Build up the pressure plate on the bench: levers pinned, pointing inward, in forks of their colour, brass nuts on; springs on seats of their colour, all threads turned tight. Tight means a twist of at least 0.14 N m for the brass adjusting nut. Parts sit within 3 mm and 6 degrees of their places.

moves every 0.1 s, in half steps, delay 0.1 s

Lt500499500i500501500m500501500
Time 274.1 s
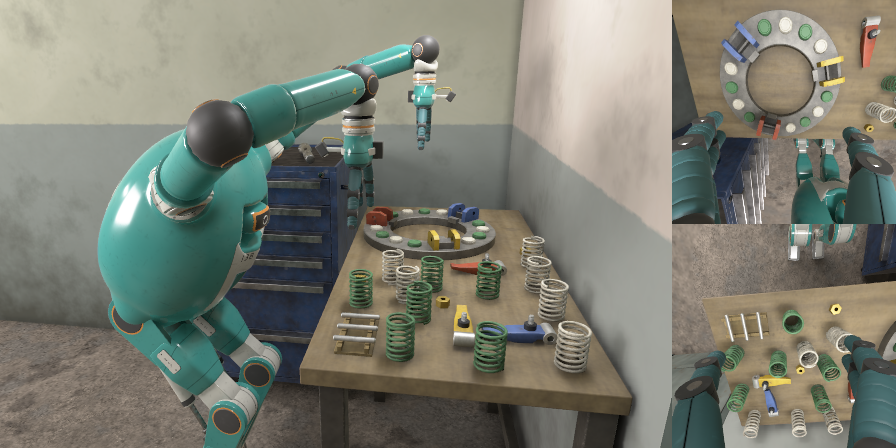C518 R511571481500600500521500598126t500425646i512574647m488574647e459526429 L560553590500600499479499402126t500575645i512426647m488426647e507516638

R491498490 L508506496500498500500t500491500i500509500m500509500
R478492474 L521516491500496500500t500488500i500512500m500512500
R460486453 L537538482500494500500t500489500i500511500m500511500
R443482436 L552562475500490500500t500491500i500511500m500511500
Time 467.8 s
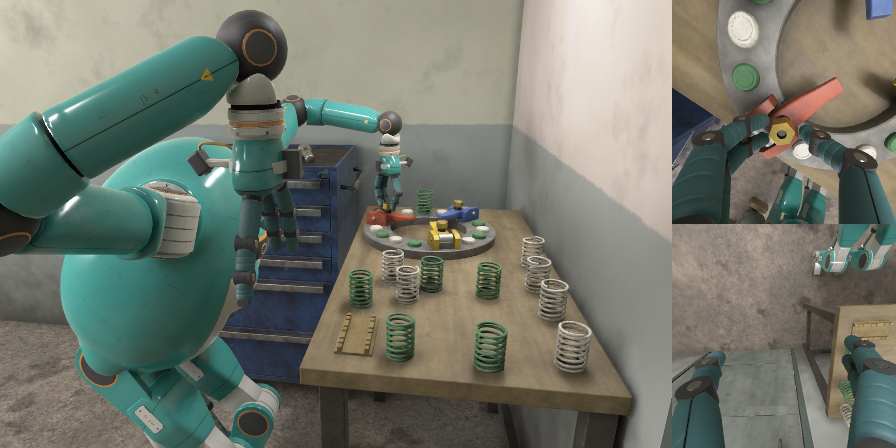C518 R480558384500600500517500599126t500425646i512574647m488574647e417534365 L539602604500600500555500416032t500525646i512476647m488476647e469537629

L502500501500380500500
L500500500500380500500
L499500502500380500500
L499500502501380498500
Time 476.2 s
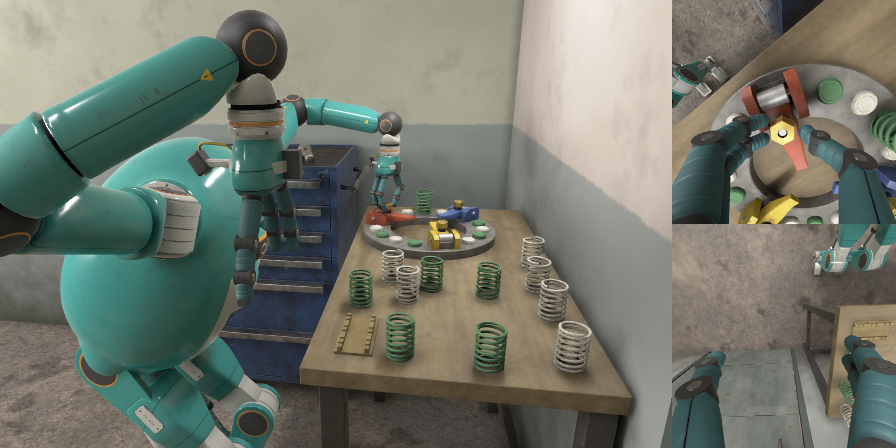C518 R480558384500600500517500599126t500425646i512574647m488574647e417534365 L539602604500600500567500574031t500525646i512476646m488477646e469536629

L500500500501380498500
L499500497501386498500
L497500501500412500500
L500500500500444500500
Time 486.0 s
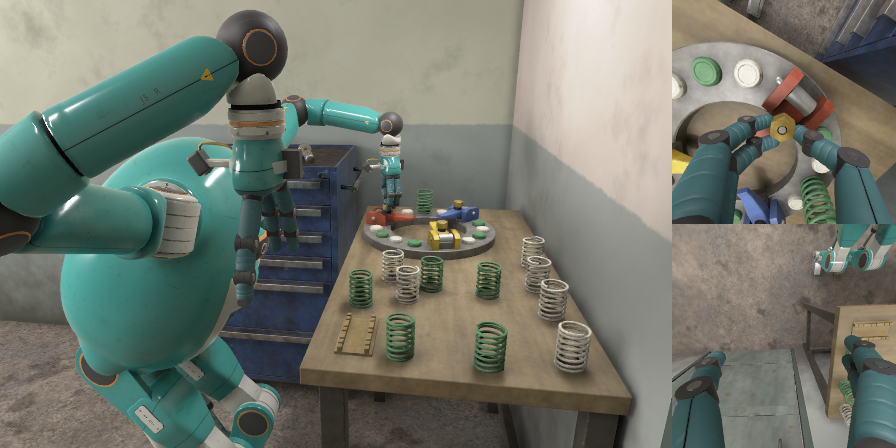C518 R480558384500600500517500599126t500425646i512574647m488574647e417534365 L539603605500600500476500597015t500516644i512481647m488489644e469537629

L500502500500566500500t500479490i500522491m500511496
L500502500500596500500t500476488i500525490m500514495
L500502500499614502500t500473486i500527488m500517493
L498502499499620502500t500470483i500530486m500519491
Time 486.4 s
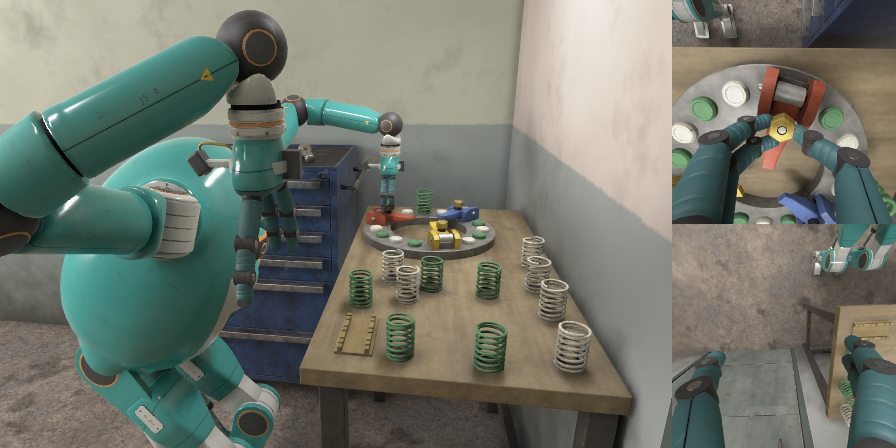C518 R480558384500600500517500598126t500425646i512574647m488574647e417534365 L539603604500600500532500595015t500516644i512481647m488488645e469536629

L498500499500620500500
L498500499502620501500
L498500499502620501500e499506502
L498500499500620500500
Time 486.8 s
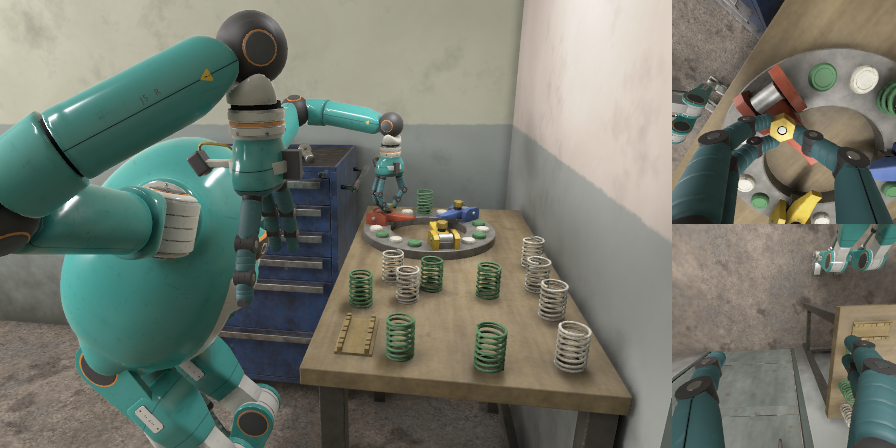C518 R480558384500600500517500599126t500425646i512574647m488574647e417534365 L539603604499600500594500534014t500516644i512481647m488489644e470536629

L497500501500620500500
L499500502500620500500
L499500502500620500500
L500500500498620499500
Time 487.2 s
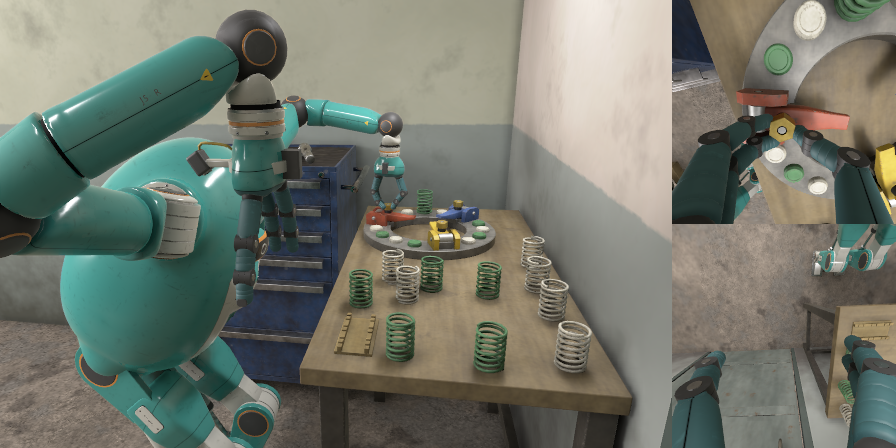C518 R480558384500600500517500599126t500425646i512574647m488574647e417534365 L539603604499600500586501448014t500516644i512481647m488489644e469537629

L500500500498620499500
L500500500500620500500
L500502500500620500500e499508504
L500502500497620501500
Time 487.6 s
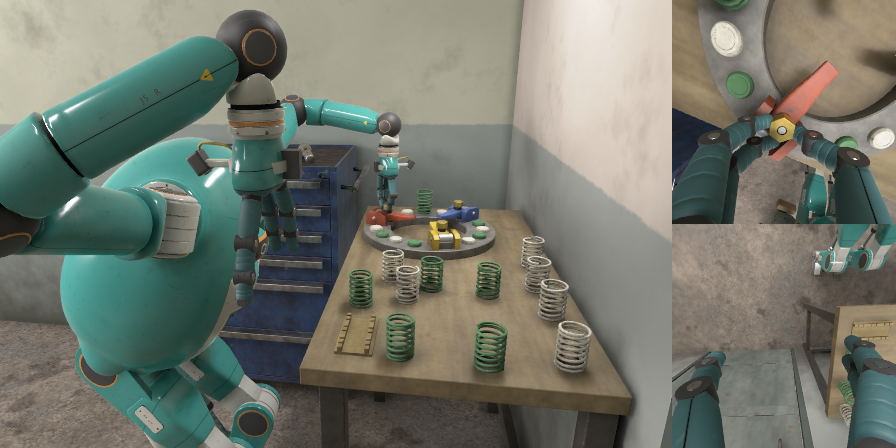C518 R480558384500600500517500599126t500425646i512574647m488574647e417534365 L538603604500600501524501403014t500516644i512481647m488489644e469536629

L503500499497608501500i500531485m500518492
L503502499500584500500
L503502497498554499500
L506500496498526499500m500515493
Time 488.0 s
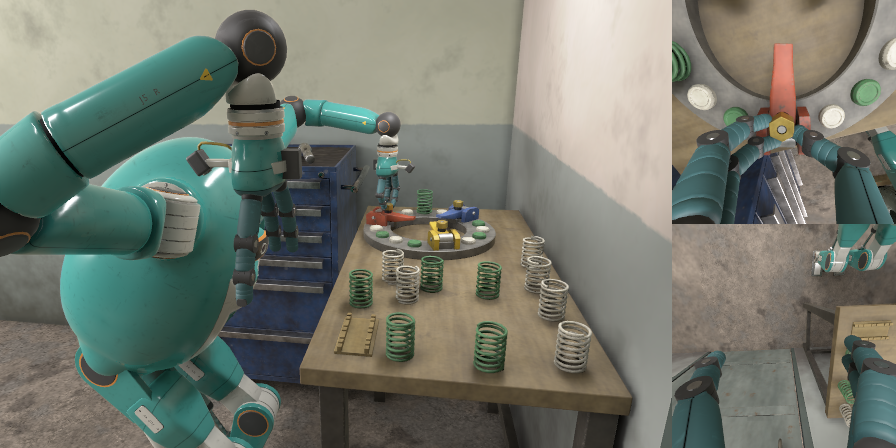C518 R480558384500600500517500599126t500425646i512574647m488574647e417534365 L537603605500600501447501415015t500517644i512479647m488491644e468537630

hold
Li500534484m500513494
hold
L508500496498494499500
L508500496498482499500
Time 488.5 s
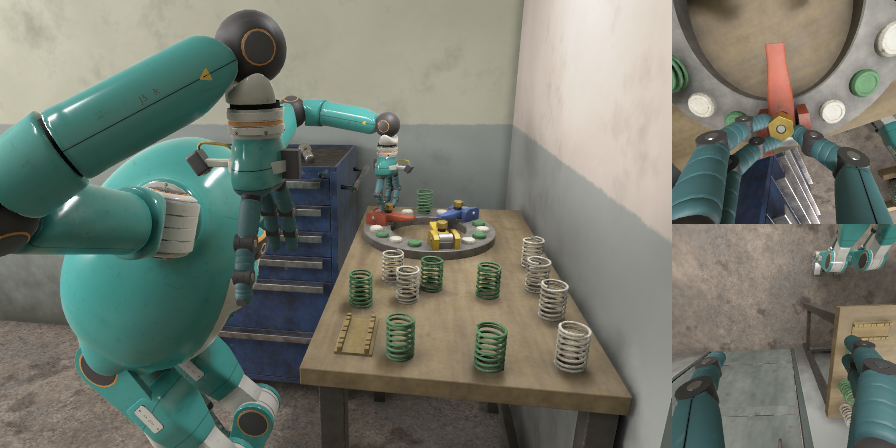C518 R480558384500600500517500599126t500425646i512574647m488574647e417534365 L537603605500600501442500418015t500516644i512478647m488491644e468537630

L508500496500482500500
L508500496501490498500
hold
hold
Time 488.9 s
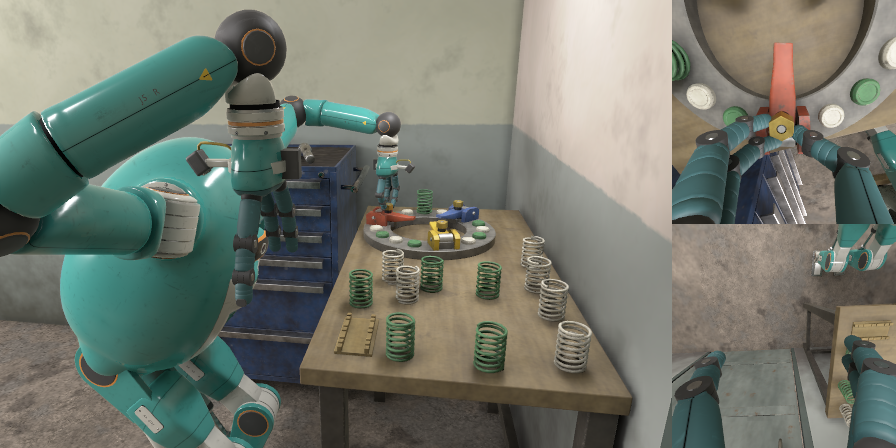C518 R480558384500600500517500599126t500425646i512574647m488574647e417534365 L537603605499600501452501413014t500516644i512479647m488491644e468537630

Lt500477488i500526489m500510496
L508502496t500492497i500509497m500503499
Lt500501500i500499500m500499500
L508500496t500502500i500498500m500498500
L508498496t500503500i500497500m500497500
L508492496498494499500t500503500i500496500m500495500
L506480500498468499500t500506500i500496500m500487501
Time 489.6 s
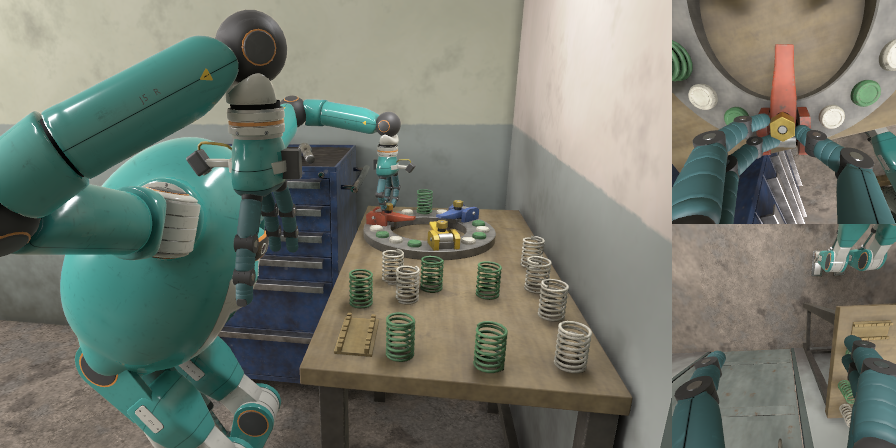C518 R480558384500600500517500599126t500425646i512574647m488574647e417534365 L537603605500600501451501413020t500520645i512477647m488489645e468537630

L505470504500436500500t500506500i500499500m500486501
L501466513500416500500t500504501m500487502
L498468523501406498500m500495501
L497472531501404498500i500501500m500500501
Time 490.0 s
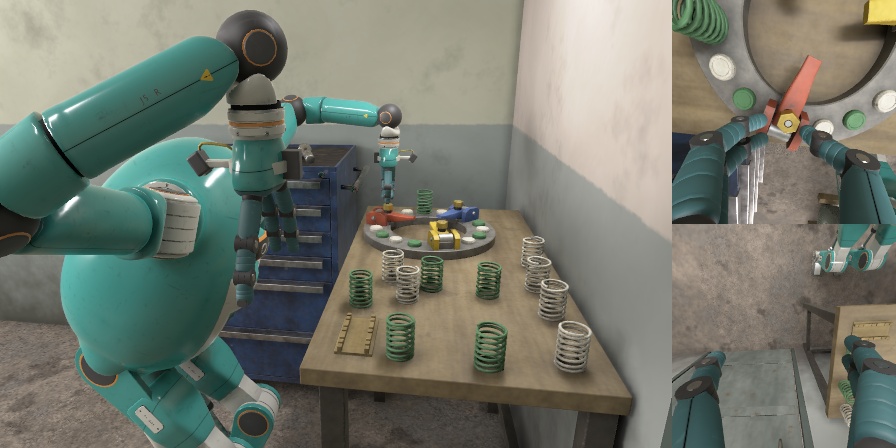C518 R480558384500600500517500598126t500425646i512574647m488574647e417534365 L538596607500600500499500400035t500526645i512474647m488474646e468536630

L497478535500404500500m500502500e489500502
L499488538500402500500
L499500538501404498500
L498516527501414498500
